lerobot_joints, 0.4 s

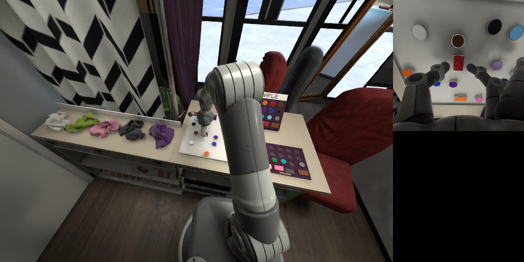R joints -26 36 -10 101 -5 50 4, 596 172 52, 2 0 -100, 99 -10 2, 39, tips 0 -32 176, 30 124 157, 0 30 178, -30 116 165. Torso joints 759. Base. Camera 15 165 772, 62 6 -78, 10 -99 0
{"j1.pos": -26.1, "j2.pos": 36.1, "j3.pos": -10.4, "j4.pos": 100.6, "j5.pos": -4.8, "j6.pos": 50.1, "j7.pos": 4.1, "grip.pos": 26, "thumb_x.pos": 0.0, "thumb_y.pos": -32.4, "thumb_z.pos": 175.7, "index_x.pos": 30.3, "index_y.pos": 124.4, "index_z.pos": 157.1, "middle_x.pos": 0.0, "middle_y.pos": 29.8, "middle_z.pos": 178.4, "ring_x.pos": -30.3, "ring_y.pos": 115.6, "ring_z.pos": 164.7, "t1.pos": 758.6, "forward.pos": 0.0, "left.pos": 0.0, "turn_left.pos": 0.0}

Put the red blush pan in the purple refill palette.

{"j1.pos": -25.5, "j2.pos": 37.8, "j3.pos": -10.0, "j4.pos": 100.7, "j5.pos": -3.9, "j6.pos": 47.9, "j7.pos": 4.2, "grip.pos": 26, "thumb_x.pos": 0.0, "thumb_y.pos": -32.5, "thumb_z.pos": 175.6, "index_x.pos": 30.3, "index_y.pos": 124.4, "index_z.pos": 157.2, "middle_x.pos": 0.0, "middle_y.pos": 29.9, "middle_z.pos": 178.3, "ring_x.pos": -30.3, "ring_y.pos": 121.0, "ring_z.pos": 159.8, "t1.pos": 758.6, "forward.pos": 0.0, "left.pos": 0.0, "turn_left.pos": 0.0}
